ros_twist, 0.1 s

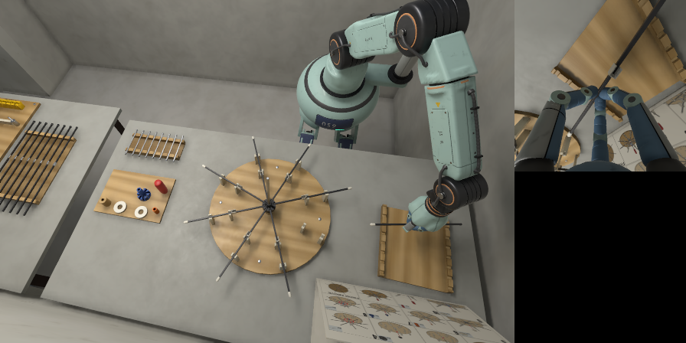R 462 237 90, 1 1 -100, 98 21 1, 1, tips 0 -12 146, 5 3 146, -6 3 146. Base. Camera 795 -116 929, -46 -14 -88, -19 98 -5

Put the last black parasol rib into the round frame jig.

twist: {linear: {x: 0.038, y: -0.174, z: 0.017}, angular: {x: 0.04, y: -0.03, z: 1.60}}
gripper: {position: 0.006}
thumb: {thumb_x: 0.000, thumb_y: 0.000, thumb_z: 0.000}
index: {index_x: 0.000, index_y: 0.000, index_z: 0.000}
middle: {middle_x: 0.000, middle_y: 0.000, middle_z: 0.000}
cmd_vel: {linear: {x: 0.000, y: 0.000}, angular: {z: 0.00}}
